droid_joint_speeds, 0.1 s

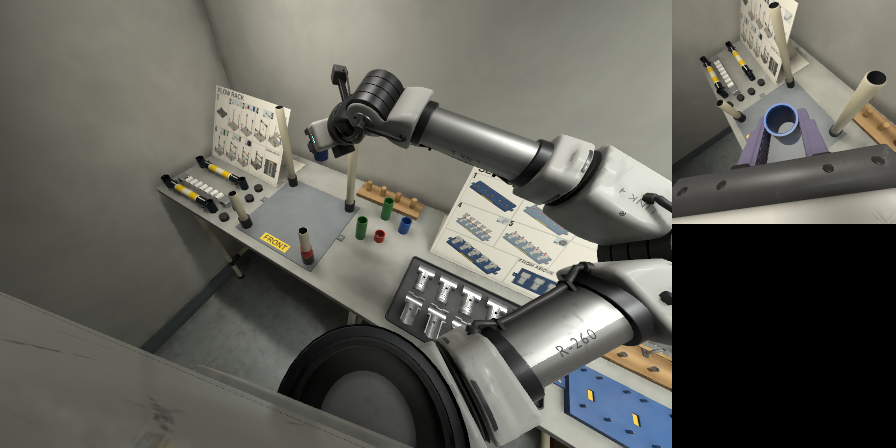R joints 57 107 -68 128 -88 52 33, 684 195 343, 50 58 -65, 76 -65 0, 34. Torso joints 685. Base. Camera 243 22 622, 61 19 -77, 29 -96 0

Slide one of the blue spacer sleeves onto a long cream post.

[-0.84, 0.01, -0.22, -0.48, -0.76, 0.50, 0.88, 0.79, 0.004, 0.000, 0.000, 0.00]
